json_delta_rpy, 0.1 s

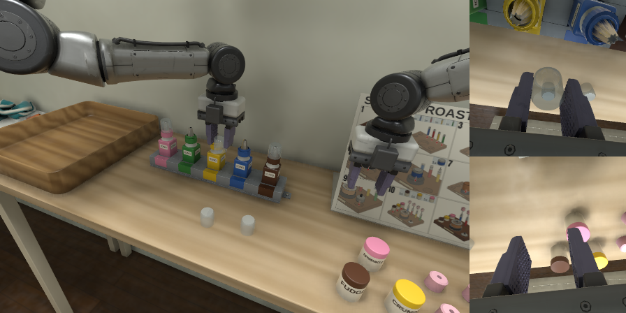R 109 -330 149, 0 0 -100, 0 -100 0, 42. L 144 -8 156, 0 0 -100, -3 -100 0, 31. Base. Camera -349 -199 422, 82 25 -51, 33 -94 6

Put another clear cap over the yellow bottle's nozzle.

{"left": {"position": {"x": 14.8, "y": 8.7, "z": 6.0}, "grip": 0.31}}
